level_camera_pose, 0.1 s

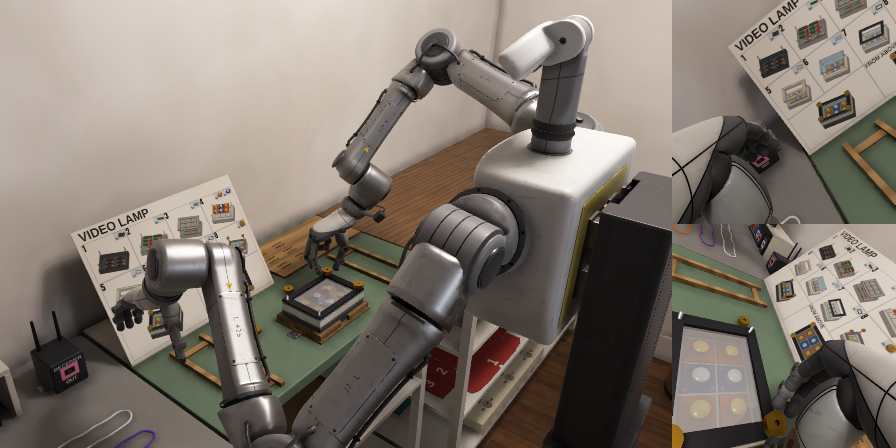R -16 749 1259, -2 100 -1, -98 -2 -22, 27, tips 15 29 134, 25 72 135, 7 72 135, -11 44 71. L -312 668 865, 0 100 0, 78 0 -63, 104, tips 7 24 126, 25 -126 126, 7 -126 127, -11 -127 123. Base. Camera 830, 0 45 89, 100 -1 0
R496687565498600499402498478027t500500500i500500500m500500500r500500500 L422667466500600500578500437104t500500500i500500500m500500500r500500500 B500500500

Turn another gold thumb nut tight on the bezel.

R496688564498600499402498479019t501504500i500496500m500496500 Lt500499500m500501500
